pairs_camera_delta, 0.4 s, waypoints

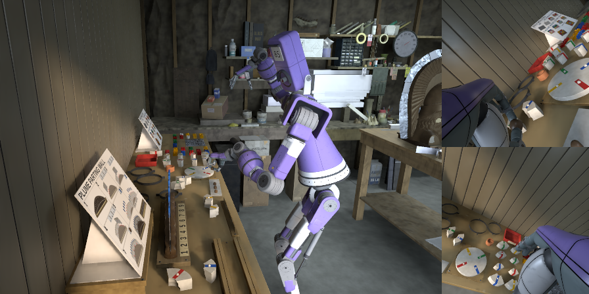R 123 -357 1936, -2 96 28, -100 -4 9, 96, tips 15 -12 123, 21 106 124, 4 106 125, -13 107 122. L -53 124 1769, -42 84 34, 79 52 -32, 5, tips 18 -32 107, 18 -59 109, 6 -44 63, -10 -43 56. Base. Camera 737, 1 -96 -28

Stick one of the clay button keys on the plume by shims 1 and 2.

R: position x=+0 y=+0 z=+0 rotation rx=+0.1 ry=+0.0 rz=+0.0 thumb thumb_x=+0 thumb_y=+0 thumb_z=+0 | L: position x=-8 y=+29 z=-98 rotation rx=+17.4 ry=-18.3 rz=+0.0 grip=-5 thumb thumb_x=+0 thumb_y=-3 thumb_z=-2 index index_x=+2 index_y=+6 index_z=-3 middle middle_x=+0 middle_y=+0 middle_z=+0 ring ring_x=+0 ring_y=+0 ring_z=+0 | base forward=+0 left=+0 turn_left=+0.0
